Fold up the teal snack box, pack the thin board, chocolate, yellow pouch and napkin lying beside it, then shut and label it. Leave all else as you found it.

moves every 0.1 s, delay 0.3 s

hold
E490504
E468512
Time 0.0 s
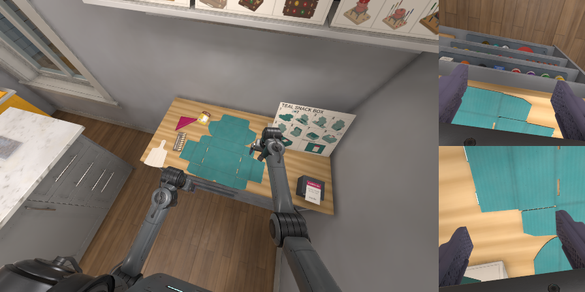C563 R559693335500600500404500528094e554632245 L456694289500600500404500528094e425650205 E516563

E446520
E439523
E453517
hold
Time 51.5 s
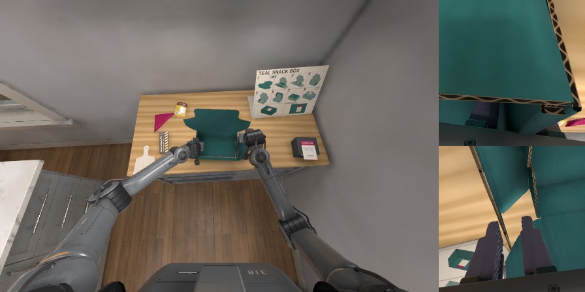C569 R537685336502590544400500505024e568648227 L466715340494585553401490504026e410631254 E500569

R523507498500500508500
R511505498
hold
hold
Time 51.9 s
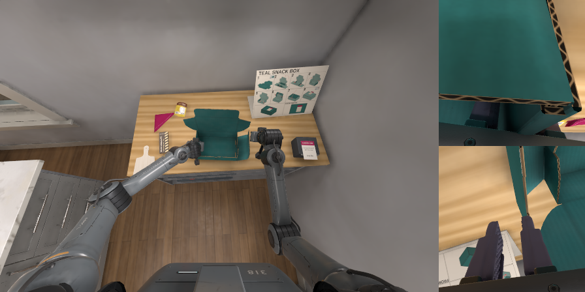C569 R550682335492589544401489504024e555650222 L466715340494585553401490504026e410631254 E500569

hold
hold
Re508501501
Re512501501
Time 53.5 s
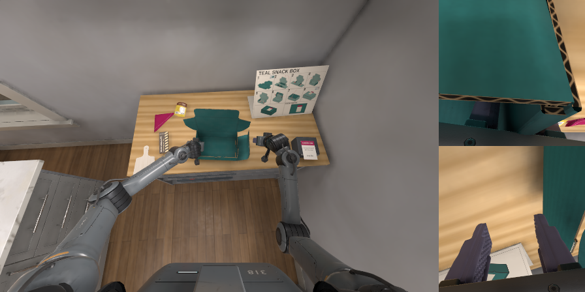C569 R558696335489589544401485505050e566650222 L466715340494585553401490504026e410631254 E500569

R469487500499499513500
R469487500499500511500
R469492500499500507500
R470496500499500504500
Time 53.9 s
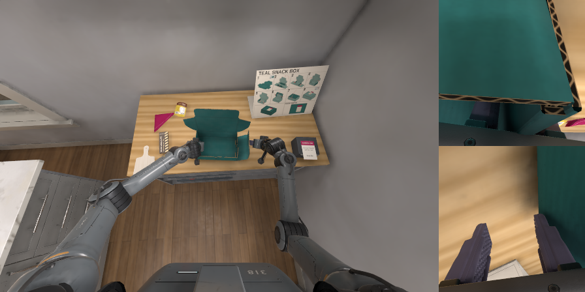C569 R552703335477587544404473504049e562650223 L466715340494585553401490504026e410631254 E500569

R473500500500500500500
R475504500501500497500
R478508499500500494500
R475512499500500491500
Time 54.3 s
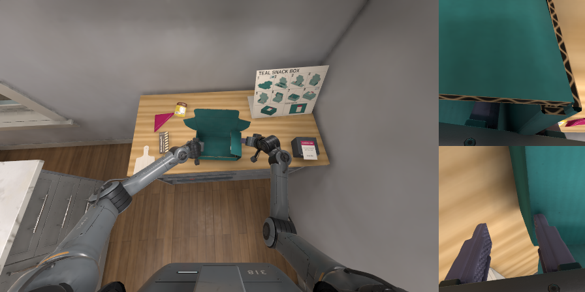C569 R538699336467584543408461504050e553649225 L466715340494585553401490504026e410631254 E500569

R481514499502501484500
R488516498504501479500
R497520497507501480500
R506522498509501483500
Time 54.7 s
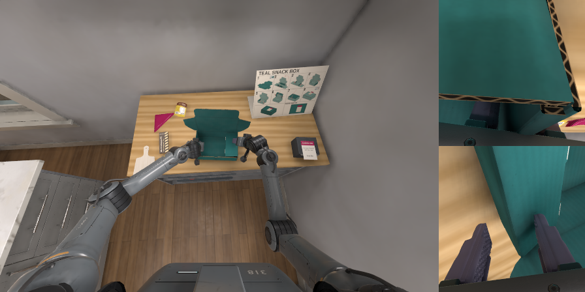C569 R528700336472586543406467504050e556649224 L466715340494585553401490504026e410631254 E500569

R513519500507500487500
R516515503503500491500
R512509503
hold
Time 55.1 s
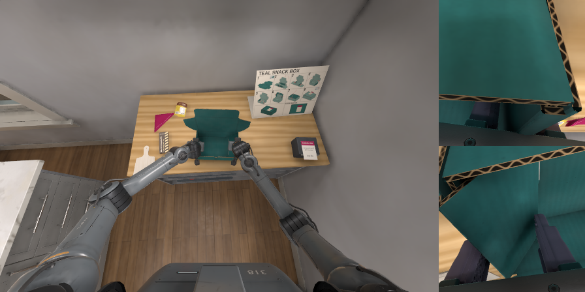C569 R524707337497586551400494504050e571647231 L466715340494585553401490504026e410631254 E500569

hold
hold
hold
hold
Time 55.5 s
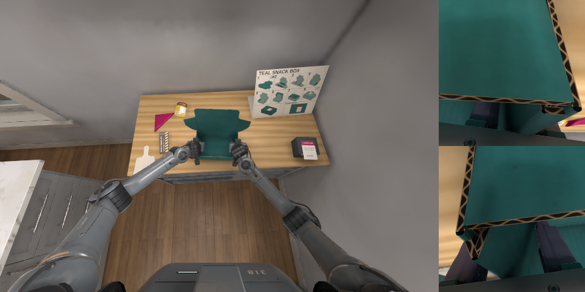C569 R528712338506584555400504504051e573646233 L466715340493585553401490504026e411631254 E500569

R504501500500500499460
R504500500500500499460
R504500500500500499460
R505500500500501499463
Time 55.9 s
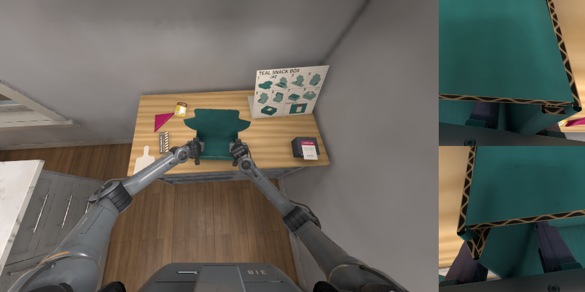C569 R528713338506584554400504504050e573646233 L466715340493585553401490504026e411631254 E500569

R502500499500500500500 L500500499500500500500
L500500499
R499502498
hold
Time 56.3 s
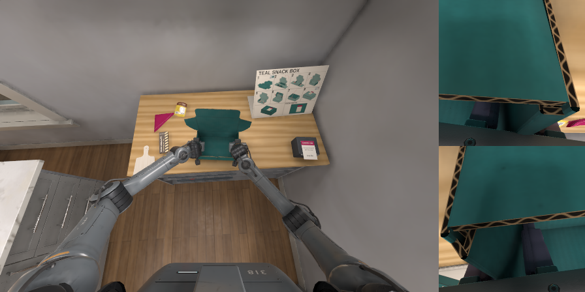C569 R528712337506584554400505503025e572646234 L467715340494585553401490504026e411631254 E500569

hold
hold
hold
hold
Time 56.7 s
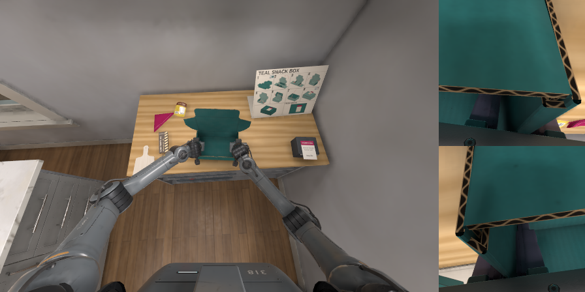C569 R528712338504584554400503504015e572646233 L467714340494585552401490504026e411631254 E500569

hold
hold
hold
hold
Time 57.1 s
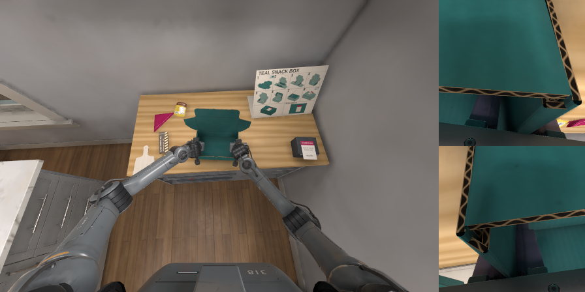C569 R528712337505584554400503504014e572646233 L467714340494585552401490504026e411631254 E500569

hold
hold
hold
hold
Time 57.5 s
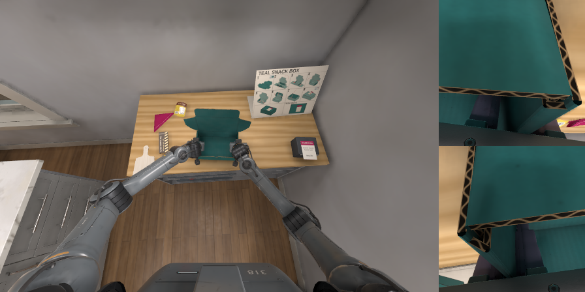C569 R528712337505584554400503504014e572646233 L467714340494585552401490504026e411631254 E500569

hold
R498501500500500498507
R499503499
R499505499500500497500
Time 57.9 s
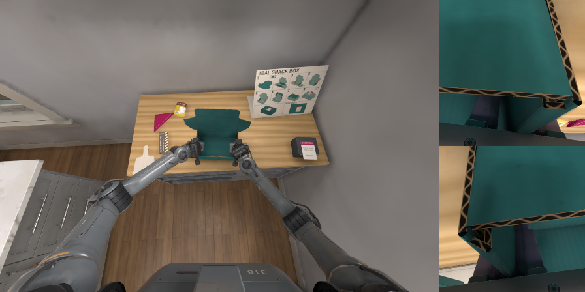C569 R528712337505584554400503504013e572646233 L467714340494585552401490504026e411631254 E500569

R500506499
R501508499500501497507
R501510499500501497500
R501512499499500496507
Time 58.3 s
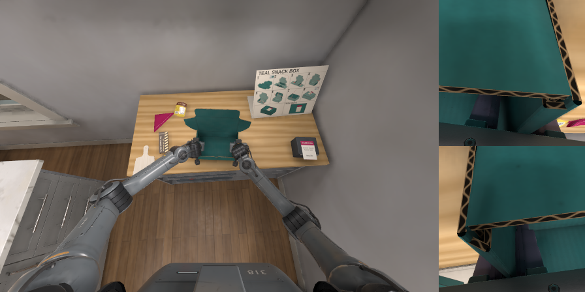C569 R528713338505584554400504504014e572646233 L467714340494585552401490504026e411631254 E500569

R501513498499500496500
R501514498500500496507
R502516498500500496500
R502516499500500496507
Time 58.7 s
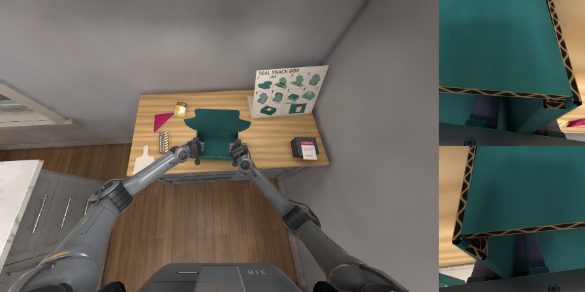C569 R529713338508584554400507504016e572646234 L467715340494585552401490504026e411631254 E500569

R502515499
R502514499501500497500
hold
hold
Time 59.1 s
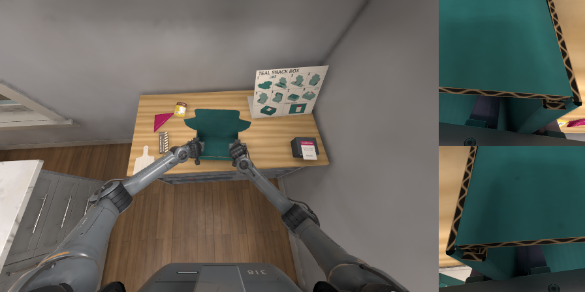C569 R529714338510584553401509504017e572646235 L467715340494585552401490504026e411631254 E500569

hold
R502514499501500497510
R502514499501500497509
hold
